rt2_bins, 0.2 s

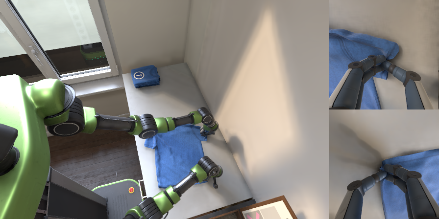R 656 -21 814, -11 2 -99, -98 17 12, 0, tips 0 -3 140, 12 8 144, -12 7 144. L 754 242 814, -8 3 -100, 92 -39 -8, 0, tips 0 2 140, 12 -5 143, -12 -5 143. Base. Camera 342 -212 1925, 15 54 -83, 97 -25 1

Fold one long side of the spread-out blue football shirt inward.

0 128 128 129 128 128 128 255 128 129 128 128 126 127 128 127 128 128 128 129 128 128 128 255 128 127 127 128 129 128 128 129 128 128 128 128
